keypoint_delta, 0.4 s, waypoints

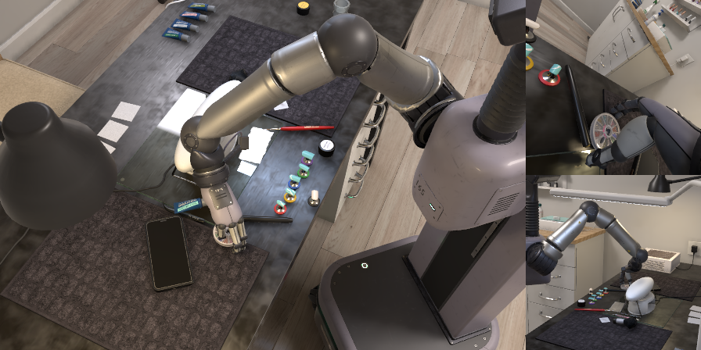R -52 868 502, -4 100 -2, 44 0 -90, 71, tips 13 -2 105, 20 82 105, 5 82 105, -8 34 55. Camera 886, 1 81 59, 100 -1 0

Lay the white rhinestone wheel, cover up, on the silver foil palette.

R500500500506500488494500512t500507500i500493500m500491500r500500499
